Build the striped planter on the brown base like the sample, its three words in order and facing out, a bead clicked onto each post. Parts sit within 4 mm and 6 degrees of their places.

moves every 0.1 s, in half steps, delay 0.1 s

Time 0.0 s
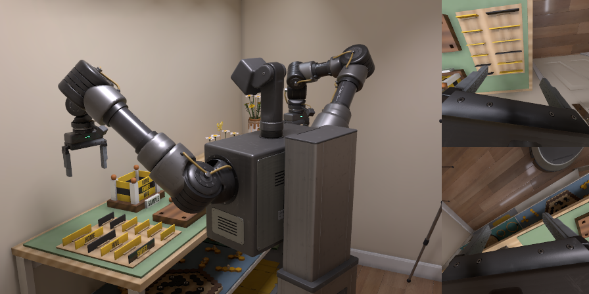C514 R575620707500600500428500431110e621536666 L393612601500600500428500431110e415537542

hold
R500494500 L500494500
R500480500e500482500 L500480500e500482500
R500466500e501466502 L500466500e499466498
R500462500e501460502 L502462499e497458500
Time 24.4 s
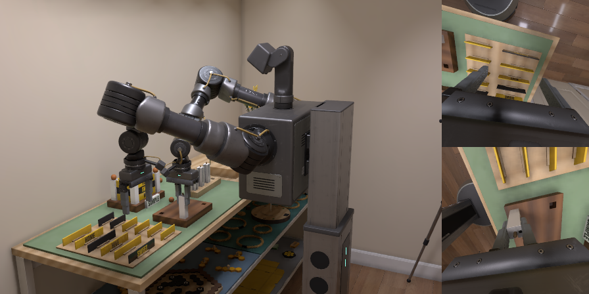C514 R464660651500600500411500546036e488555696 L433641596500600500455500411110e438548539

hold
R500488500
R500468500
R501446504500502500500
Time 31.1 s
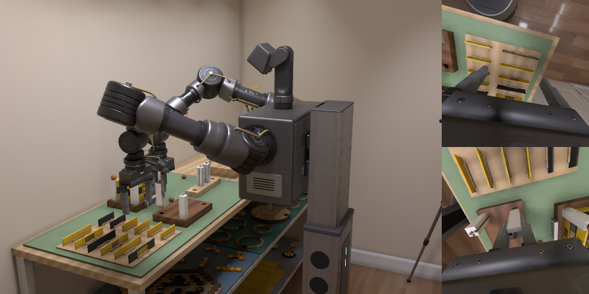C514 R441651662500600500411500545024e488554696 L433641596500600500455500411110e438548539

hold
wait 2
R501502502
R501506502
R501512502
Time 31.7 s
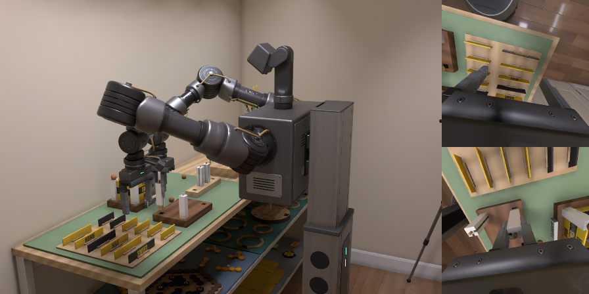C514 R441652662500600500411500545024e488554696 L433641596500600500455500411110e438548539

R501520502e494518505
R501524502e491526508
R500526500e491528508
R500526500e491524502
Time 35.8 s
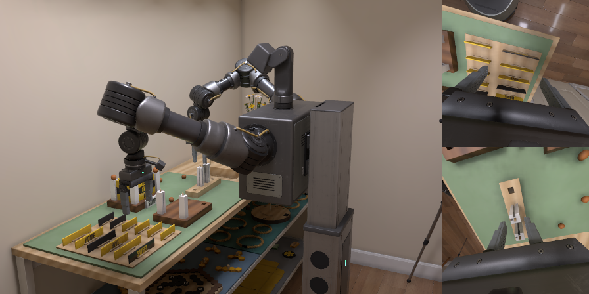C514 R475647740500600500411500546038e528552760 L433641596500600500455500411110e438548539

R501556502e489542512
R500554500e490552516
R500542500e492544512
R500526500
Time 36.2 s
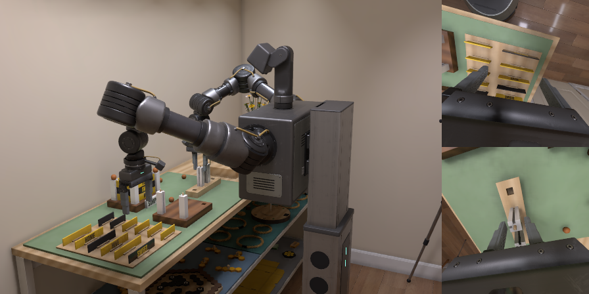C514 R476658740500600500411500546038e526562763 L433641596500600500455500411110e438548539

R502512499
hold
hold
R498498501500500500462
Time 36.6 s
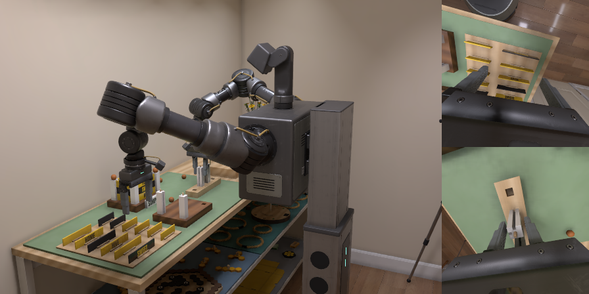C514 R476661740500600501411499546038e526563763 L433641596500600500455500411110e438548539

hold
hold
R502500499
hold
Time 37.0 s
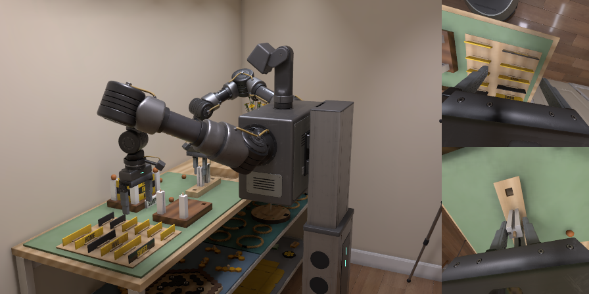C514 R476661740500600501411499546024e525563763 L433641596500600500455500411110e438548539

hold
hold
hold
R500476500
R499454498
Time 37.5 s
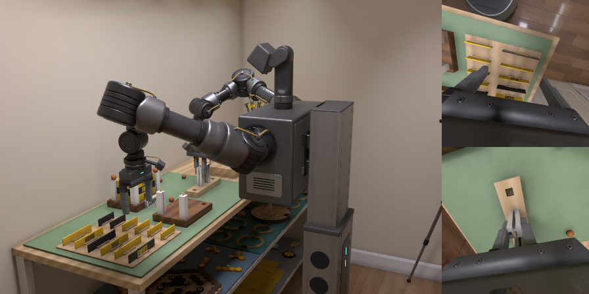C514 R476660740500600501411500546024e525563763 L433641596500600500455500411110e438548539

R495440485
R491444471
R481464450
R471486430499500498500
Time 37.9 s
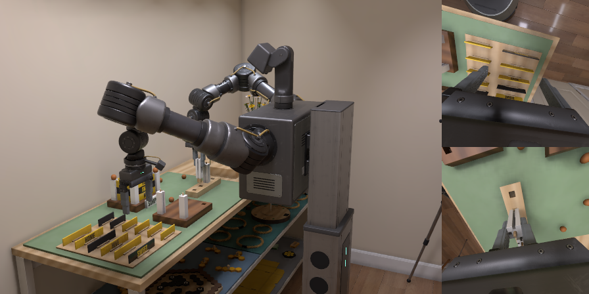C514 R474648735499600501411499546024e525556760 L433641596500600500455500411110e438548539

R464500407
R457500392e431494435
R457502389
R460504392500498500500
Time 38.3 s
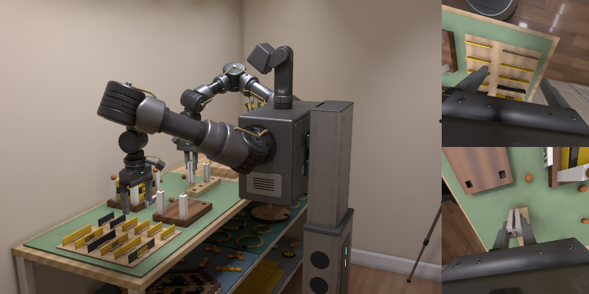C514 R465648714500600500411500546024e511555747 L433641596500600500455500411110e438548539

R467510410
R474514430
R484512453
R489508472498500501500
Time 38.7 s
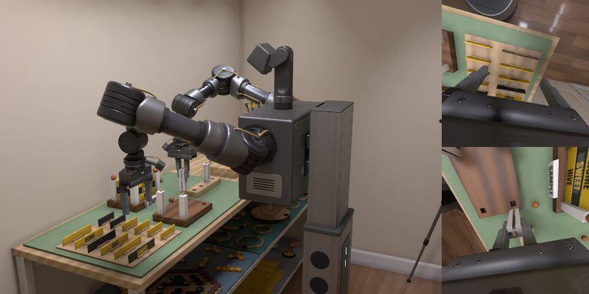C514 R459651698501600500411500546024e501558736 L433641596500600500455500411110e438548539

R497504487
R499500496
hold
hold
hold
